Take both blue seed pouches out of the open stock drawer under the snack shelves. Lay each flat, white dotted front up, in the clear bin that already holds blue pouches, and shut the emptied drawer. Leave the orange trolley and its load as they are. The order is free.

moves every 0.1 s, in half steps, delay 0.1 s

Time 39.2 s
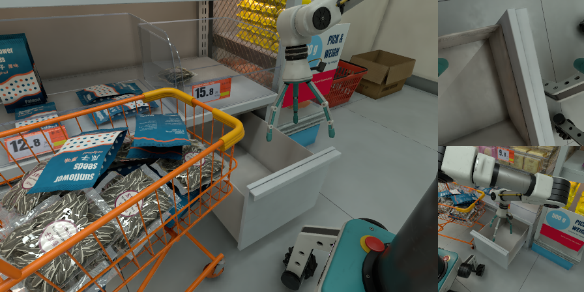C536 R565601415518595475477479405175t500404699i583548699m417548700e628483447

R580516384490526481500
R578516385490526481500
R576526387490524483500
R569538397491524485500
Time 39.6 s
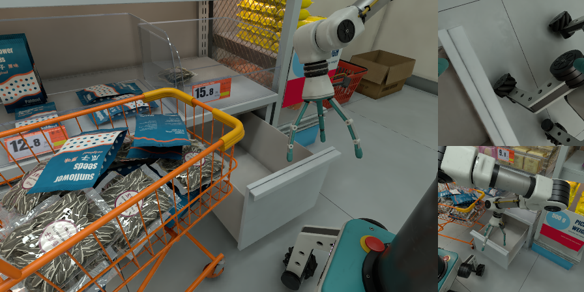C536 R578604396524591467461477411175t500404699i583548699m417548700e631484446

R546554430493516489500
R525562464
R507548487
hold
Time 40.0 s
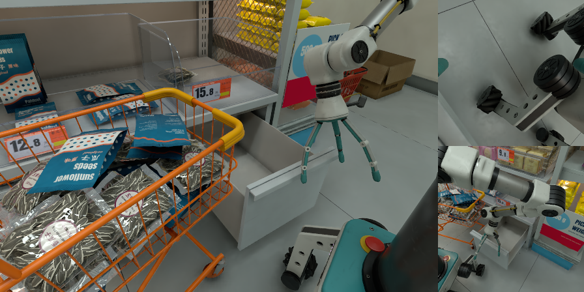C536 R585613384526588461452477415175t500404699i583548699m417548700e631490444

R500508498
hold
hold
hold
R493502509502502502500
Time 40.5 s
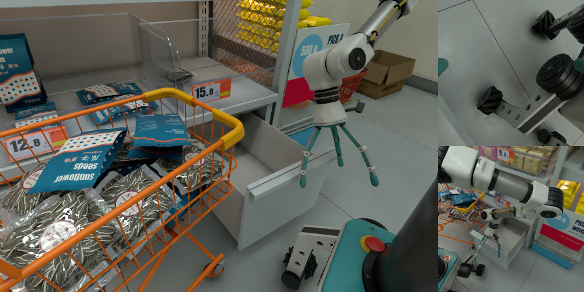C536 R585615384526588461452477415175t500404699i583548699m417548700e630492444

R486504521506502503500
R475506536511500505500
R466504549513500509500
R456506564519500512500
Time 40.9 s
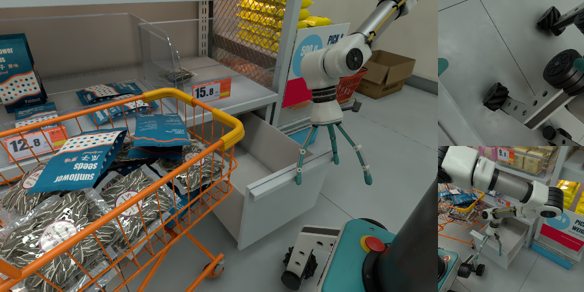C536 R583616388524590464452478415175t500404700i583548699m418549700e630492444

R440508588526500520500
R427510605532498523500t500497499m495497499
R424512611536498525500t500496499e492496505
R420512616539498527500m494496498
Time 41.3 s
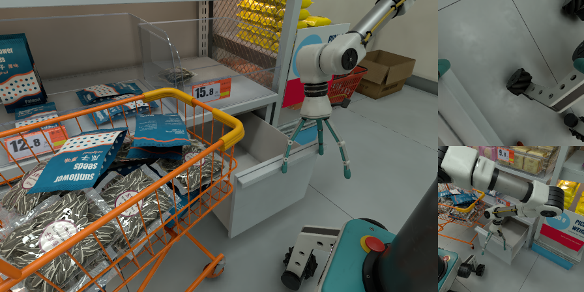C536 R574618401516596476453486413175t500406700i583548699m420550700e630491444

R420514618541498526500t500496499m493496498
R418514620541498526500t500496498
R418512620541498526500t500495498m493497498
R418512620541498526500m492497498
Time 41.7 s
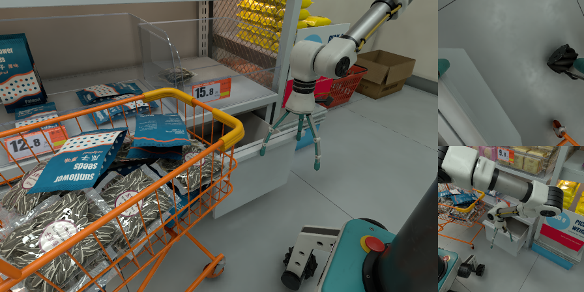C536 R561621421503600497454498411175t500405700i583548699m419548700e629492444

R420512618541498526500
R420512618541500526500t500495498
R424512611539500527500m492499498
R436508594530500521500t500494498e480524496
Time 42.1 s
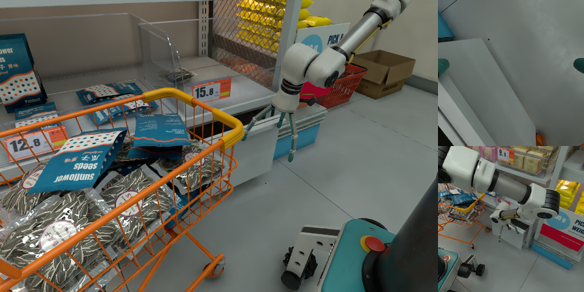C536 R548624440489598518454511412175t500405700i583548699m418547700e627496444

R450502573522498516500
R461500558515500511500m492499498
R466498549511500507500m493500498
R470498543509500505500
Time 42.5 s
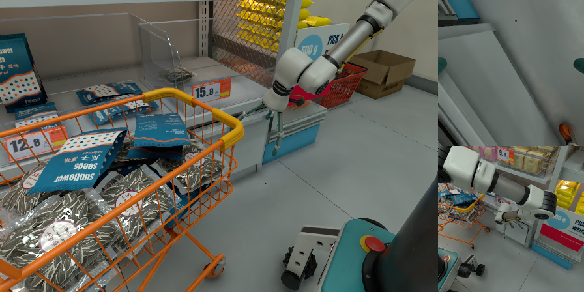C536 R540626452481594529453517413175t500402699i583548699m416547700e624499443

R475496536t500498499
R482494526
hold
Rt500497499
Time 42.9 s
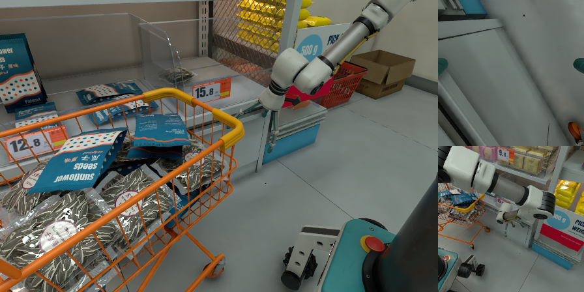C536 R538626456480593531452518414175t500404699i583548699m418550700e623500443

hold
Rm490495497
hold
R495492507m489494497
R503486492m489493497
R519478468m489493498
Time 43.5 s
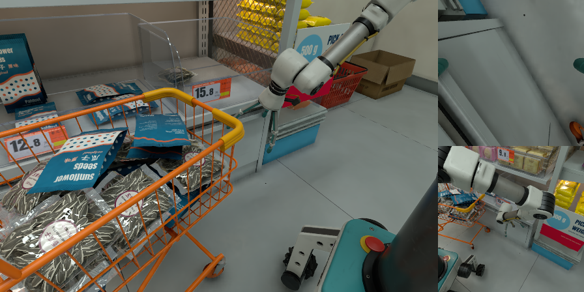C536 R538626456480593531451518414175t500404699i583548699m419551699e623501443

R537470442
R553468421t500501500m493498498
R558466410t500503501m505503501
R557468415m508504502
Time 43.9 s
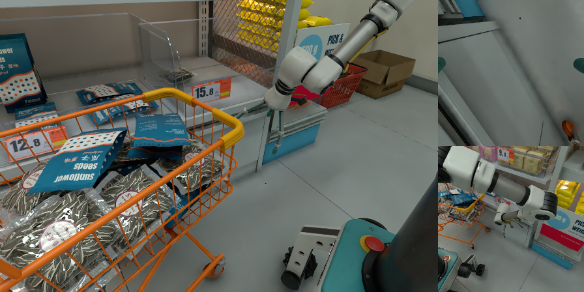C536 R542622450479593531453519414175t500401698i583548699m408544697e627498442

R548472427
R535480447m504501501
hold
hold
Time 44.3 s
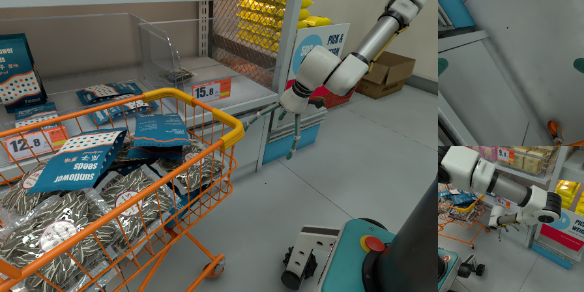C536 R550618437479593531453519414175t500404699i583548699m415548699e632496441

hold
R500496498
hold
hold
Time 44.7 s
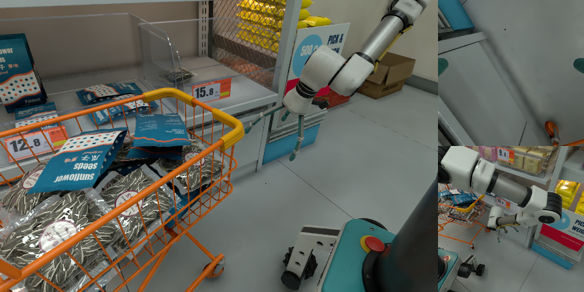C536 R551618436479593531453519414175t500404699i583548699m416548699e633495441

hold
hold
hold
hold
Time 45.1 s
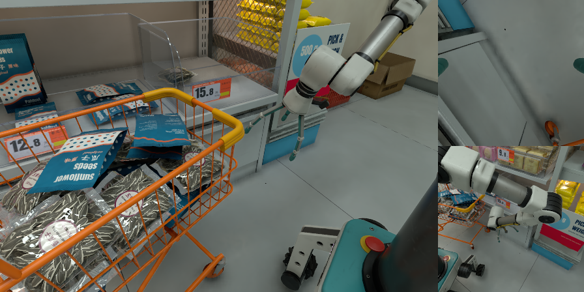C536 R551617436479593531453519414175t500404699i583548699m416548699e633495441

hold
hold
hold
hold
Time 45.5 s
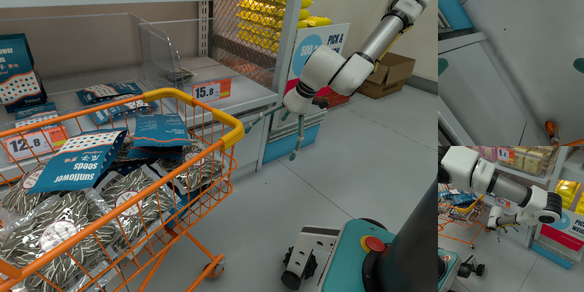C536 R551617436479593531453519414175t500404699i583548699m416548699e633495441

done
